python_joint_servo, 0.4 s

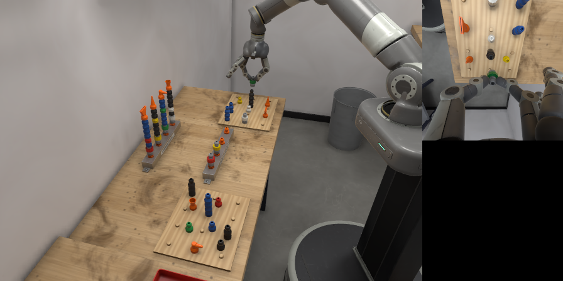R joints 62 55 -6 68 -10 65 -64, 361 -633 137, 4 -2 -100, 92 -40 5, 13, tips 0 -19 175, 30 109 169, 0 17 177, -30 108 169. Torso joints 804. Base. Camera 708 776 840, -8 -80 -60, -99 12 -2
arm.servo_j([1.080, 0.957, -0.104, 1.187, -0.170, 1.138, -1.115])
arm.gripper.move(0.013)
arm.move_thumb(0.000, -0.019, 0.175)
arm.move_index(0.030, 0.109, 0.169)
arm.move_middle(0.000, 0.017, 0.177)
arm.move_ring(-0.030, 0.108, 0.169)
torso.move(0.804)
base.move(0.000, 0.000, 0.000)

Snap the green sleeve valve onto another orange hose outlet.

arm.servo_j([0.953, 0.780, -0.113, 1.395, -0.171, 1.105, -0.995])
arm.gripper.move(0.000)
arm.move_thumb(0.000, -0.012, 0.173)
arm.move_index(0.030, 0.099, 0.175)
arm.move_middle(0.000, 0.007, 0.174)
arm.move_ring(-0.030, 0.099, 0.174)
